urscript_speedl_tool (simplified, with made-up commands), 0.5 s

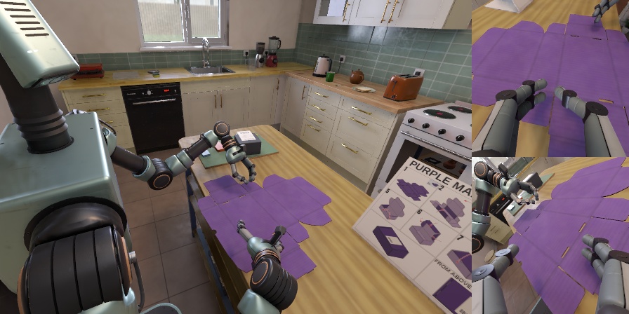R 80 549 460, -2 45 89, 86 47 -22, 100, tips 0 -59 146, 12 57 147, -12 58 147. L 66 565 752, 49 66 -57, -77 2 -64, 12, tips 0 15 145, 12 -13 147, -12 -14 147. Base. Camera 1473, 1 52 85, 100 -3 0

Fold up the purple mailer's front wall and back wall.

right: speedl(in_tool([-0.168, -0.191, -0.042, 0.15, 0.41, 0.01]), a=5)
right: rq_move(53)
right: set_thumb([0.000, 0.000, 0.000])
right: set_index([0.000, 0.000, 0.000])
right: set_middle([0.000, 0.000, 0.000])
left: speedl(in_tool([0.071, -0.011, 0.086, -0.01, 0.00, 0.54]), a=5)
left: rq_move(230)
left: set_thumb([0.000, 0.000, 0.000])
left: set_index([0.000, 0.000, 0.000])
left: set_middle([0.000, 0.000, 0.000])
set_base([0.000, 0.000, 0.000])
